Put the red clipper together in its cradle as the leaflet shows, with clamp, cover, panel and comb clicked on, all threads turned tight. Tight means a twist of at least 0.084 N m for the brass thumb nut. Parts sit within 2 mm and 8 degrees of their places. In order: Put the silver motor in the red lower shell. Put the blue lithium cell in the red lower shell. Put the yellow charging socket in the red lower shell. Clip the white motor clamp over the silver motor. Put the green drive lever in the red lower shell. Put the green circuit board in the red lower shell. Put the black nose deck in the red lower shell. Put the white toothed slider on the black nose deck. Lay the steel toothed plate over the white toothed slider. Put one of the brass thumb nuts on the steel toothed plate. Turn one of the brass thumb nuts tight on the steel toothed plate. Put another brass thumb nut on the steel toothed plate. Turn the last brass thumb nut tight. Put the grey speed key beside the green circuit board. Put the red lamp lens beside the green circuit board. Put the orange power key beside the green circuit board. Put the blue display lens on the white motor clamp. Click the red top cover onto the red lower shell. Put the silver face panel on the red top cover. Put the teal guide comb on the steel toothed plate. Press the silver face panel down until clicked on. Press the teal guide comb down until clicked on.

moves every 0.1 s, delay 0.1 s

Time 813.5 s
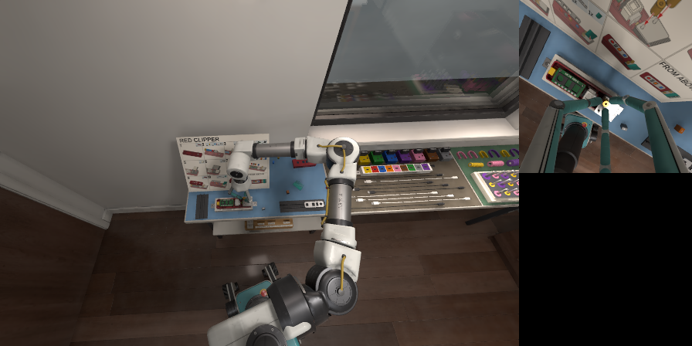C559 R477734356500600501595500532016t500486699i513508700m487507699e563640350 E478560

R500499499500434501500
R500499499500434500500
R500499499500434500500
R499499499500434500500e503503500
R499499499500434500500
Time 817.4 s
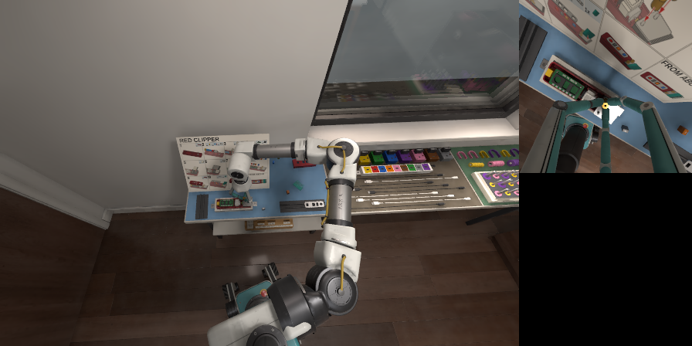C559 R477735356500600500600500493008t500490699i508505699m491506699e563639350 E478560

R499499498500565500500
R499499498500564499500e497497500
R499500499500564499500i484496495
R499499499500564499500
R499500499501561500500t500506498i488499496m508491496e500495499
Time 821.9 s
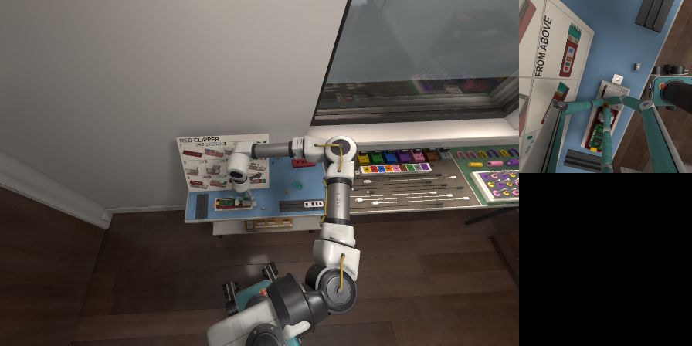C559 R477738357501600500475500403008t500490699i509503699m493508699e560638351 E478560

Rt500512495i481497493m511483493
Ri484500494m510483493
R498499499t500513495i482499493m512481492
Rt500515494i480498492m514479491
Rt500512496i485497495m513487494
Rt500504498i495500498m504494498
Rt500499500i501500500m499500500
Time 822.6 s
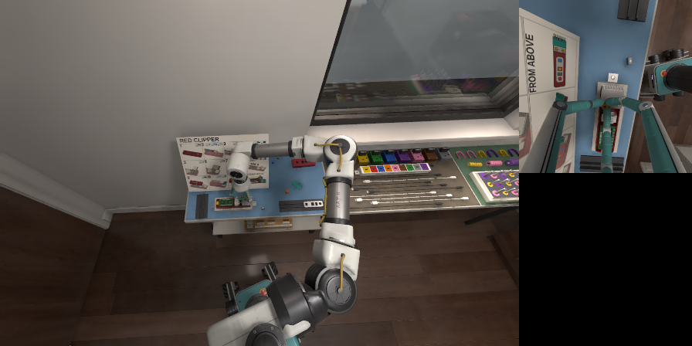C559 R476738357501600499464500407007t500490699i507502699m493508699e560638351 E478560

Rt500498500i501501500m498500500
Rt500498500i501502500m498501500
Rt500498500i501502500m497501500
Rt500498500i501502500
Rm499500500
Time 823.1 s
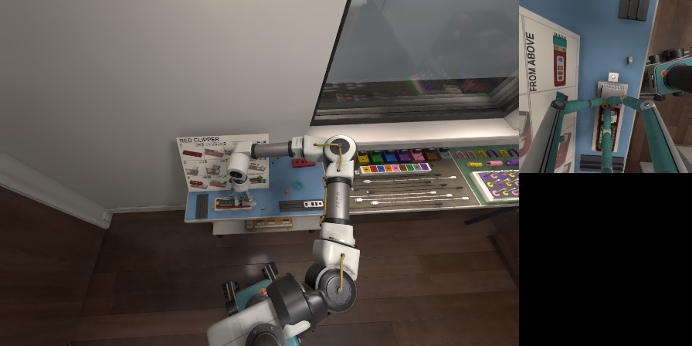C559 R476738357501600499465500406013t500487699i511504699m490510699e560638351 E478560

Rt500499500i502501500m499501500
R500498499t500498500i504503500m497500500
R500496499t500497500i504504500m496499500
R500493499
R500489499t500498501
R499485499m499500501
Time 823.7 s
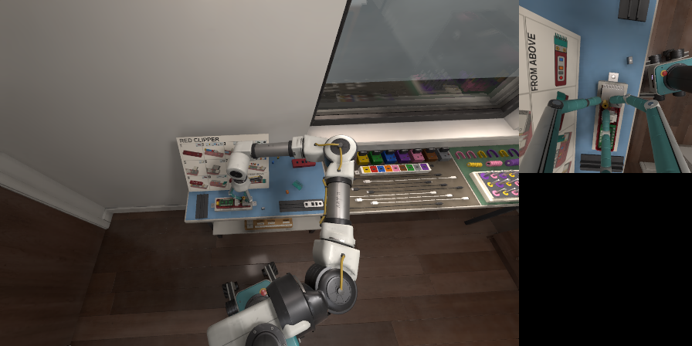C559 R476737357501600499465500406022t500483699i515508699m485509699e560638351 E478560

R499483499
R499487498
hold
hold
hold
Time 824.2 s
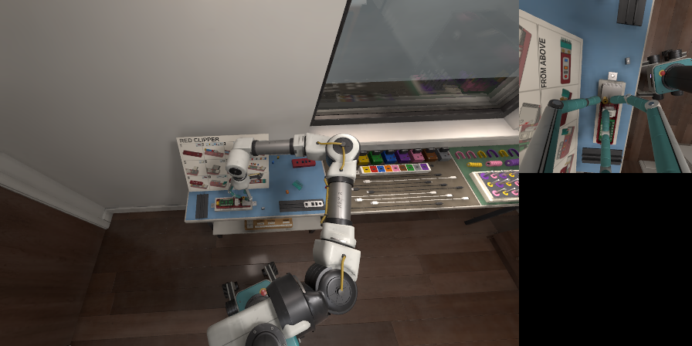C559 R476732357501600499465500406023t500482700i515508699m484509700e561635351 E478560

R514496505502497501500
R530494512503493503500
R548495519506486506500
R559497523508480508500
R564499525511476509500
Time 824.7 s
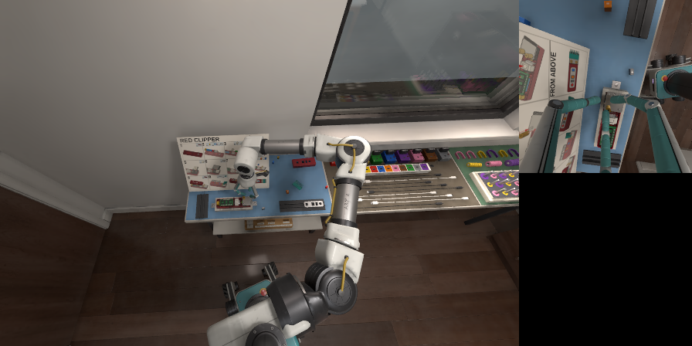C559 R487731362496600504475503403023t500482700i515508699m484509700e579637345 E478560

R565499526512474509500
R563499528514474509500e576520450
R559500532515474508500
R550500540516474507500
R542500548517475507500
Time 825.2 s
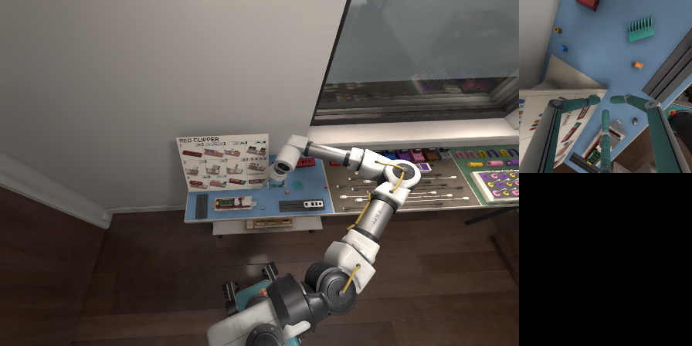C559 R510730374480597516507518402023t500482700i515508699m484509700e605644328 E478560

R536500555518475506500
R533500558519476505500
R531500560521477505500
R528503559522477504500
R519510554522478503500
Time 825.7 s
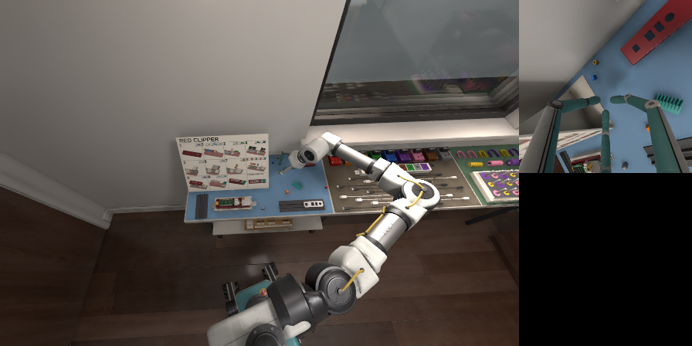C559 R525730398463588529538543418023t500482700i515508699m484509700e616651317 E478560

R507519548522479502500
R492530539520482501500e486513517
R482535529517487501500e483514520
R483527517511492500500
hold
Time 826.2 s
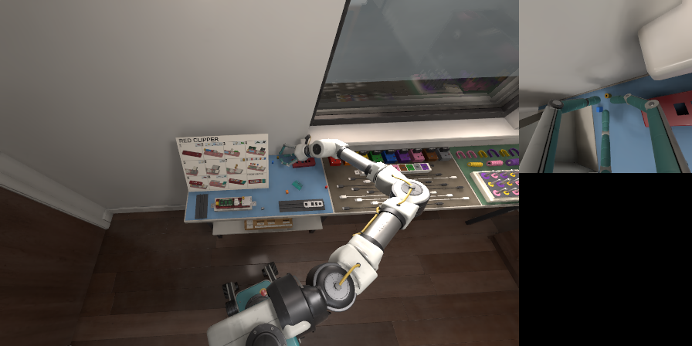C559 R526739419449576540556564448023t500482700i515508699m484509700e612656321 E478560

hold
hold
hold
hold
hold
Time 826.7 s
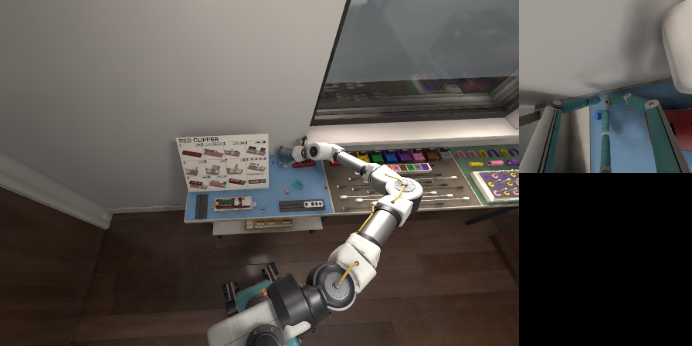C559 R524743421448574542558567453023t500482700i515508699m484509700e611657322 E478560

hold
R498497497
hold
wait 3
R497503501
R494508504
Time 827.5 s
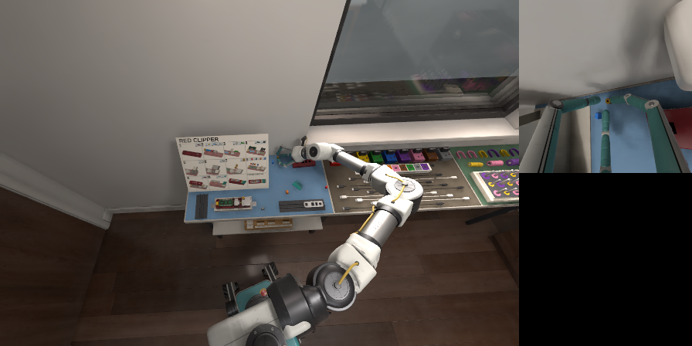C559 R524742421448574542558567453023t500482700i515508699m484509700e611657322 E478560

R493510505
R493508504
R495503502
hold
R498499499
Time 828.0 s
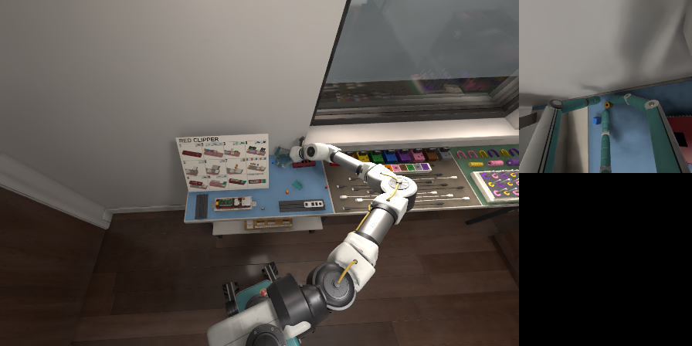C559 R522746423448575542558567453023t500482700i515508699m484509700e608658325 E478560

hold
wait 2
Rt500506500i496498501m505497500
hold
Ri496498500
Rt500504499i495497498m505497498
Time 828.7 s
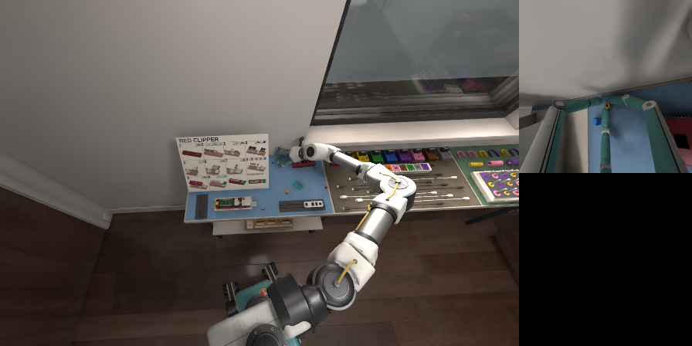C559 R521746423448574542558567453014t500488700i512507700m488507700e608658325 E478560

R500497498t500500499i498499500m501499500
R501496497i498500500
R502494496t500498501m501500500
R503492494
R504490494i498500499
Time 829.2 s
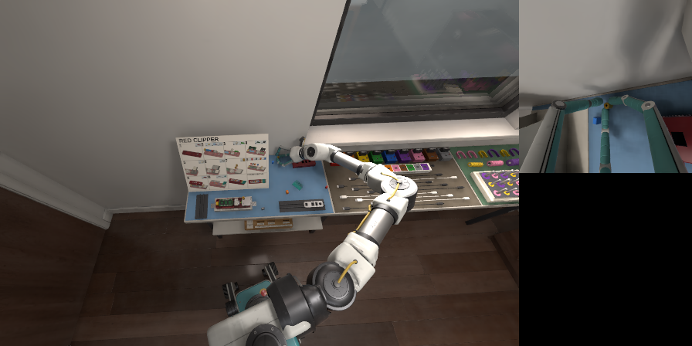C559 R522745423448574542558567453013t500487699i511506700m488506700e609658325 E478560

R505489494m502500499
R505491495
R502494496
Rm503500499
Ri497499499
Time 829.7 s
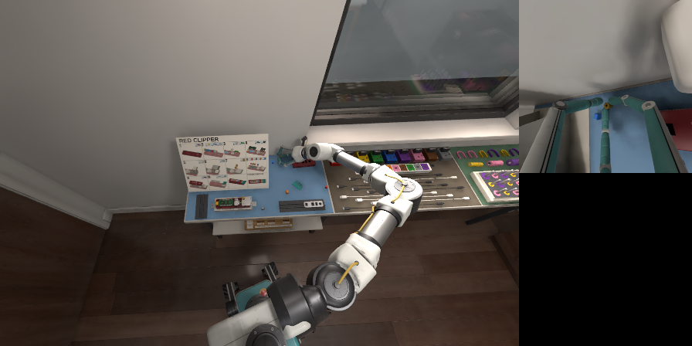C559 R524743421448574542558567453013t500487700i511506700m489506700e611657322 E478560

hold
hold
Rm503499499
R499498494
R498498486
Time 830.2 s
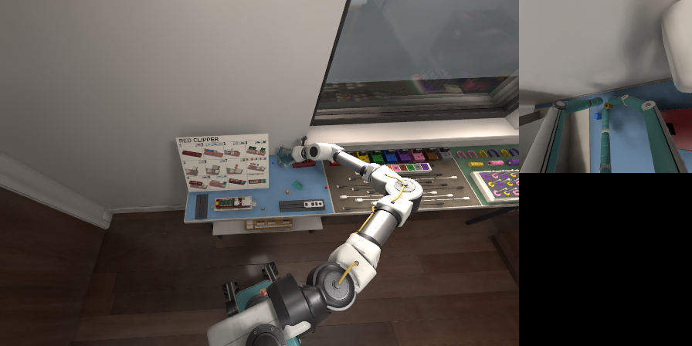C559 R524743421448574542558567453013t500487700i511506700m489506699e611657322 E478560

R497499479500501501500i496499499
R497500476
R497501477
R497502480
R497504485
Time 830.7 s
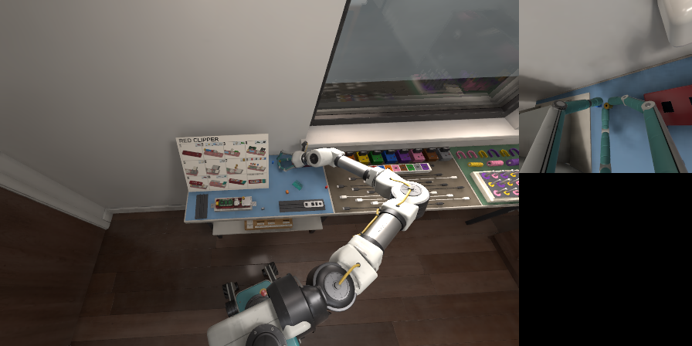C559 R523743413448574543557567452013t500487700i511506700m489506699e614656319 E478560

R498507491i496500499m504499499
R499507495t500495499i501503499m499502499
Ri502503499m498503499
Rt500496500i503503500m497503500
Ri503501500
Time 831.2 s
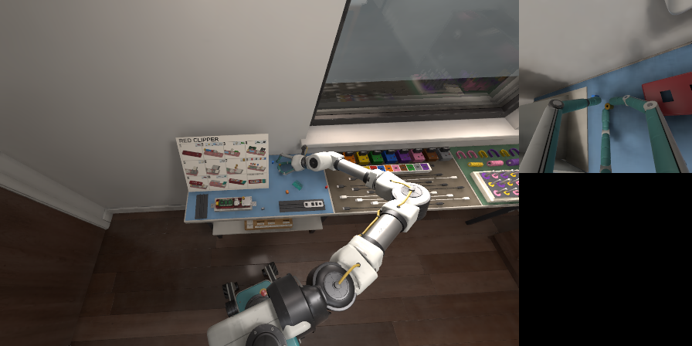C559 R523746411448574542557567453020t500483699i513509699m487509699e615657318 E478560

Rt500498501i504501501m496501501
R500497498t500498500
R501495497
R503492495
R505489493
R506487492
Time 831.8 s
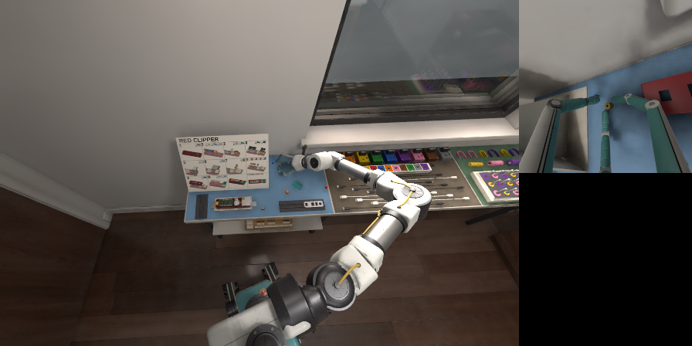C559 R524745410448574542557567452026t500481700i516510700m483510700e616657317 E478560

R505489493
hold
R501496497
hold
hold
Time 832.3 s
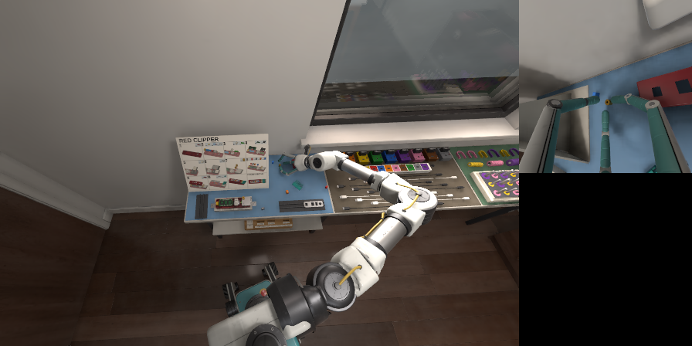C559 R526742408448574542557567452026t500480700i516510700m483510700e618656314 E478560

hold
R500493497488512501500t500503499i497498499m503498499
R501488496476525502500t500502500i498499500m502499500
R499487497467537502500t500507498i491495497m508495497
R497490500464544500500t500499500i500500501m500500501e475481530
R493492503464549498500t500500501i501500501e465478538
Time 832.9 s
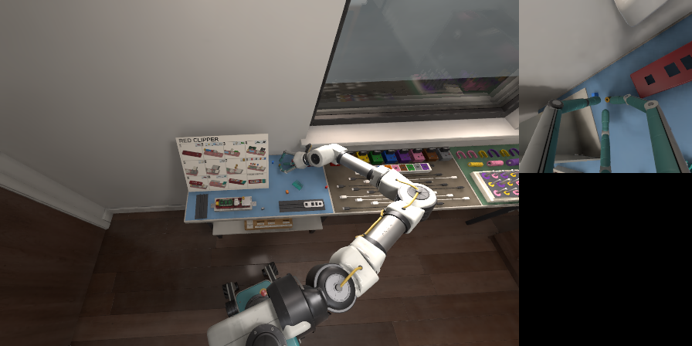C559 R527740407457583535536551422015t500485699i511507698m488507698e613652320 E478560

R491493506465553495500t500498501e455475544
R489495507468554491500m499501500
R488496508471554488500
R488499508476551486500
R489503506481546485500
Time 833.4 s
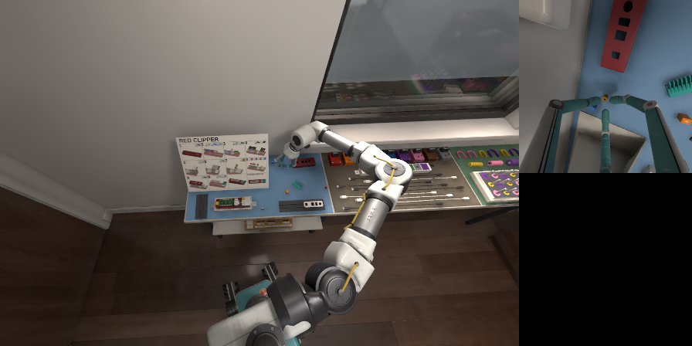C559 R525740409482597515474510404020t500484699i514508700m486508700e597644335 E478560

R492504503488533488500
R495502501494518493500
hold
hold
hold
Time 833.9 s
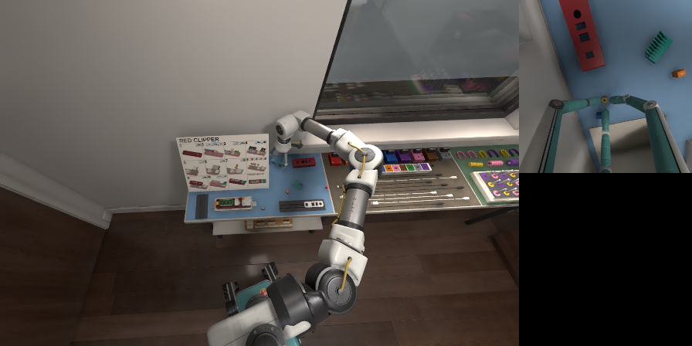C559 R524741409500600500436500423020t500484699i514508700m486509699e580642344 E478560

hold
hold
R500499499
R501500499
hold
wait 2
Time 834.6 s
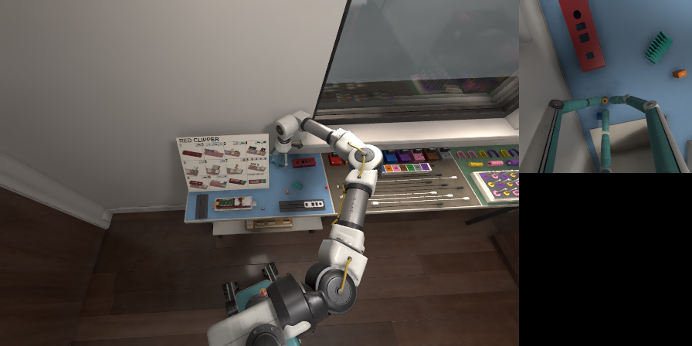C559 R524742410500600500436500423020t500484699i514508700m486509699e580642344 E478560

R500505499
R500511500
R500514500
R500512500500501500500
hold
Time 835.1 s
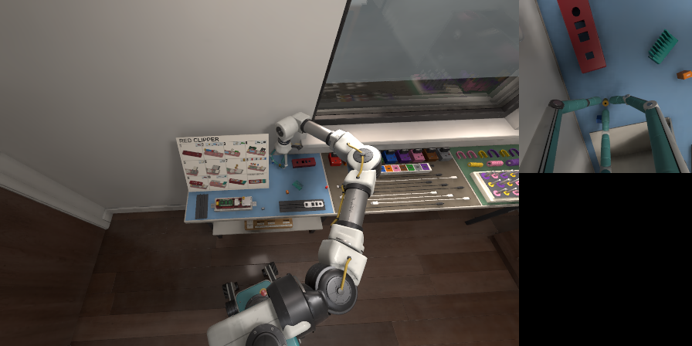C559 R524746410500600500436500423020t500484699i514508700m486509699e580644345 E478560

R499502498
hold
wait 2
Rt500502500i497498500m502499500
Rt500505500i495497500m504497500
hold
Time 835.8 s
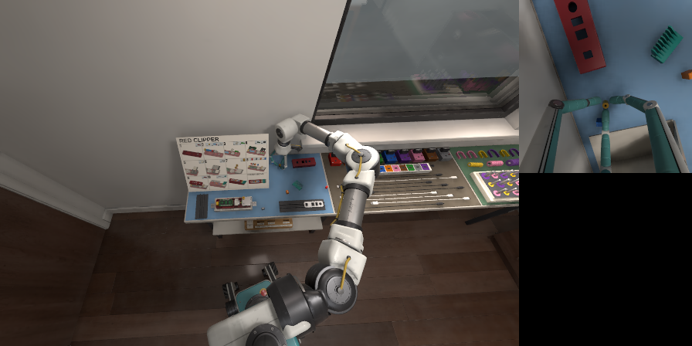C559 R524747410500600500435500424018t500485699i513507700m486508699e579645345 E478560

Rt500505500i495497499m504497500
Rt500505500i495497499m504498500
Rt500501500i497499499m502499499
Rt500504498i493496497m507496497
Rt500504497i492496496m508495496
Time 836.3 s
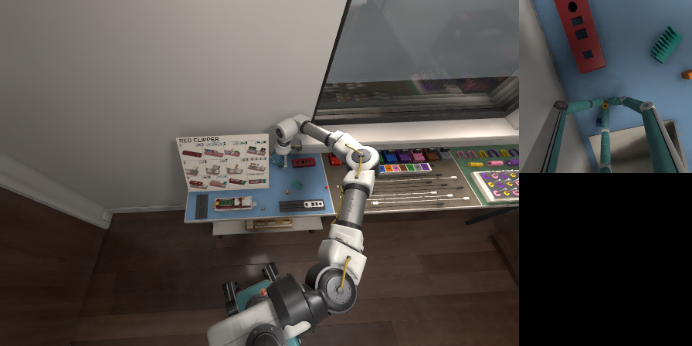C559 R524747410500600500435500424010t500489700i509505700m489506700e579645345 E478560

Rt500505498i493496497m508496497
R500497499
R500494499
R500491499
R499488498
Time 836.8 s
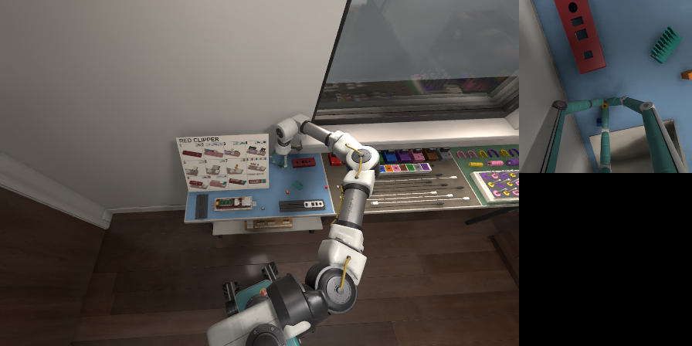C559 R524746410500600500435500424009t500489699i508504699m490505699e580644345 E478560

R499487498
R499487498
hold
R500495499
hold
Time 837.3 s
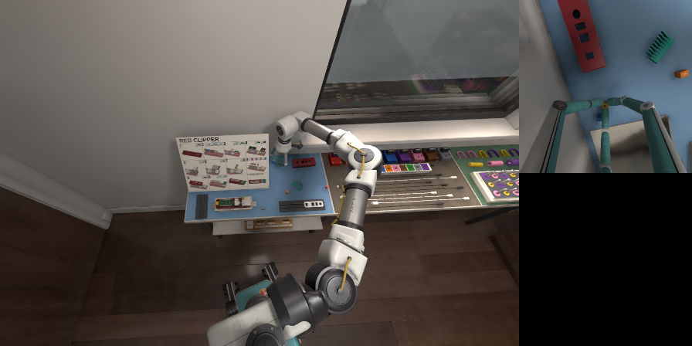C559 R524742410500600500435500424009t500489699i508504699m490505699e580643345 E478560

hold
R499482499500485500500
R500467498500469500500e502488498
R503460493500454500500
R509466486500447500500
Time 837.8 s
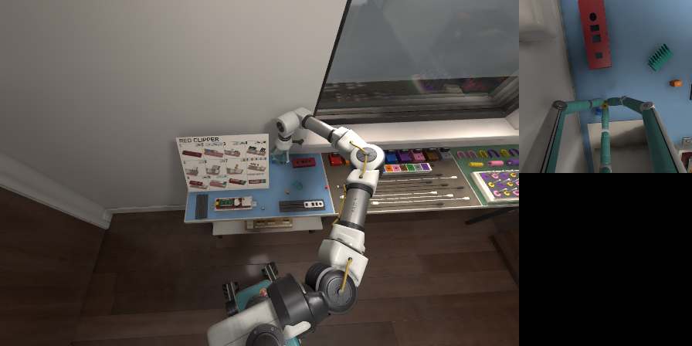C559 R525734409500600500460500409009t500489699i508504699m490505699e582639343 E478560

R515476478500443500500
R521484471500441500500
R525491466500441500500e536502478
R526495462500441500500i494499498m506495497e538504475
R526498461500441499500e537506474
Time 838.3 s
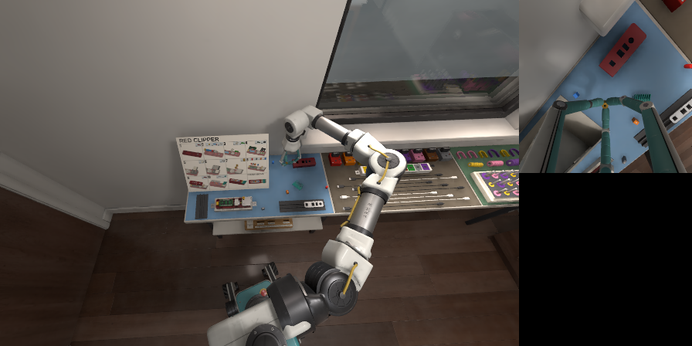C559 R533728398499600500543500410008t500490699i508503699m490506699e595638335 E478560

R522499461500440499500e533507475
R512499464500440500500
R499499467500440500500
R484499470500441500500
R471499473499441499500
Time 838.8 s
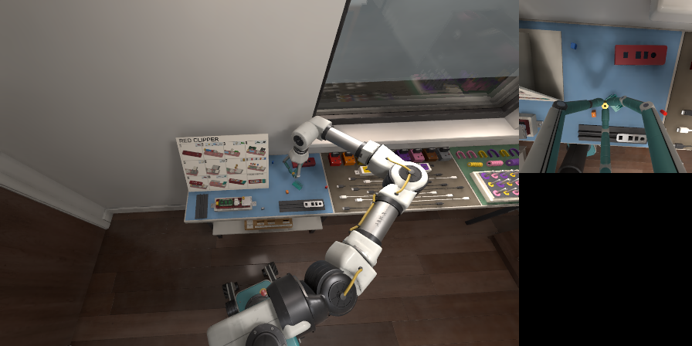C559 R537728384500600501597501477008t500490699i508504699m489506699e605641327 E478560

R462498475499441499500e487495511
R458498475500441500500e482493514
R458498475500441500500
R458499475500441501500
R457499476500441500500i494500499m507494498
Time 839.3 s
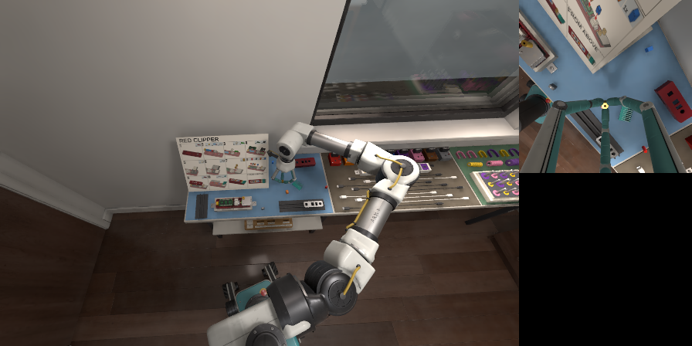C559 R520728374500600501580500560008t500490699i508504699m489506699e598639334 E478560

R457499476500441500500e476496516
R457498476500440500500e475495516
R457498475500441500500e472494516
R457499475500441501500
R457499476500441500500
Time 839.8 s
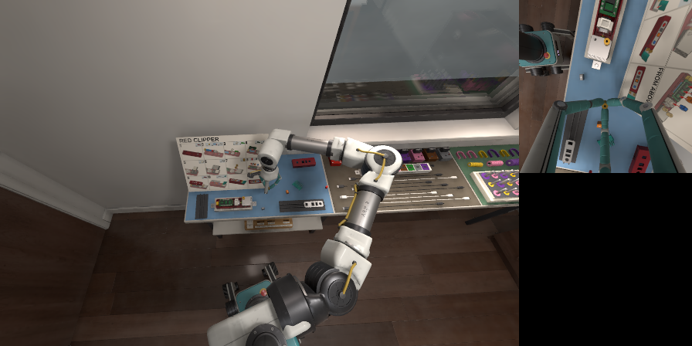C559 R502728363500600501504499600009t500490699i507505700m488505700e586636341 E478560

R458499476500441500500
R458499476500441500500t500503499i497498499m508496497e467499515
R458499475500441500500m507497497e465497514
R459500476500442500500t500502499
R464503479500449500500i497499499m507496497
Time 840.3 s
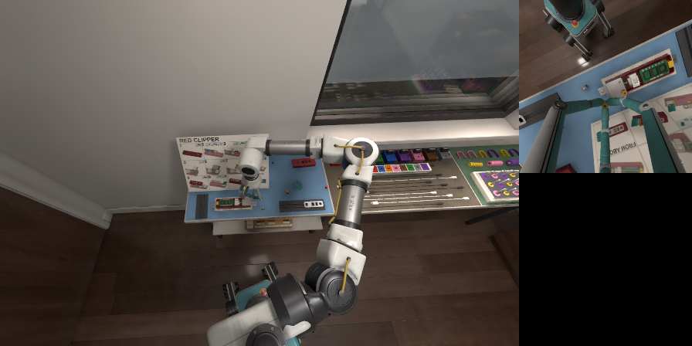C559 R484728354500600501425500567009t500490699i508504700m489506699e570635348 E478560

R470507484500459500500
R482513489500474500500
R491517494
R497514497
hold
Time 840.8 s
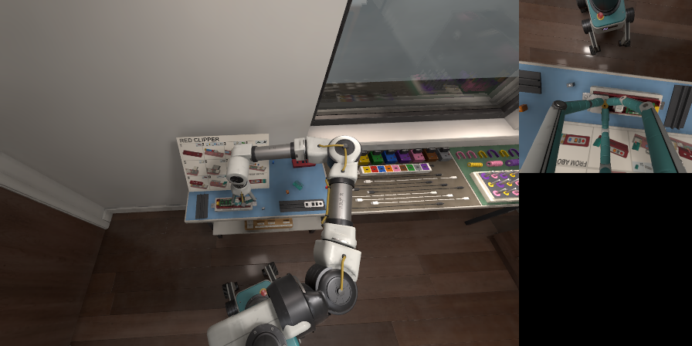C559 R477733350500600500406500534009t500489699i508504700m489506699e563638350 E478560

hold
hold
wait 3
R500500498
R500502499
hold
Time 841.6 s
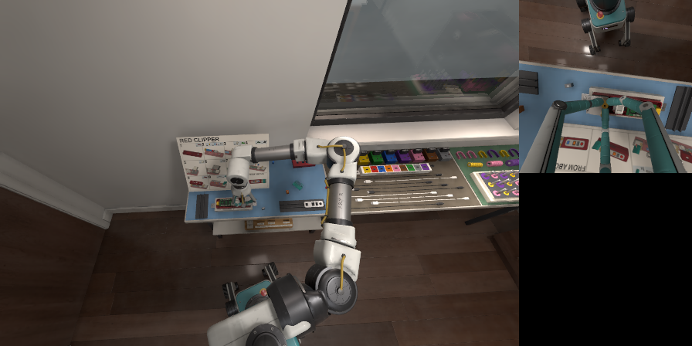C559 R477734350500600500406500534009t500489699i508504700m489506699e562639351 E478560

R499502500
R499502499
R499502499
hold
Ri496500498m507495497
